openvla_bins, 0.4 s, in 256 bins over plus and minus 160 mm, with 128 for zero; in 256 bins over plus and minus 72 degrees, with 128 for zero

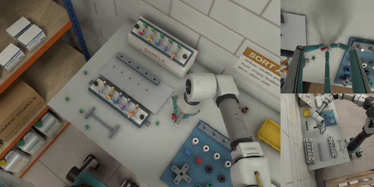R 157 95 1025, -8 40 91, 52 80 -31, 25, tips 0 -19 200, 16 10 200, -16 9 199. Base. Camera 1006, 0 -38 -92

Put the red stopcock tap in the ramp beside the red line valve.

121 120 111 137 165 155 42 128 128 128 128 128 128 128 128 128 128 128 128
